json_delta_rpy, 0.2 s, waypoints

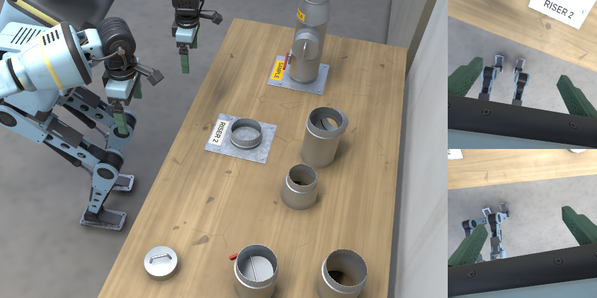R 392 -400 346, 0 0 -100, 0 -100 0, 110. L 457 -42 236, 0 0 -100, 0 -100 0, 110. Base. Camera 735 -1169 1160, -10 64 -76, 99 16 1

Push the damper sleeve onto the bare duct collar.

{"right": {"position": {"x": -0.1, "y": 0.1, "z": 0.0}}, "left": {"position": {"x": 0.0, "y": 0.1, "z": -0.1}}, "base": {"forward": 9.6, "left": 1.5, "turn_left": 0.4}}
